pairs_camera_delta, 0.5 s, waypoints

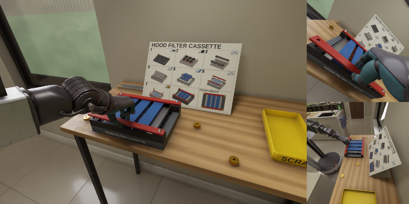R -106 65 588, 16 76 63, 38 -63 68, 17, tips 15 30 122, 23 61 122, 6 62 122, -8 29 66, -17 31 58. Base. Camera 425, -6 -86 -50

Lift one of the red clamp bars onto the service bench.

position x=-2 y=-27 z=-16 rotation rx=-0.2 ry=+0.2 rz=-0.2 grip=-14 thumb thumb_x=+2 thumb_y=+19 thumb_z=-7 index index_x=-1 index_y=-9 index_z=-2 middle middle_x=+0 middle_y=-7 middle_z=-3 ring ring_x=+0 ring_y=+0 ring_z=-3 little little_x=+0 little_y=+0 little_z=-1 | base forward=+0 left=+0 turn_left=+0.0
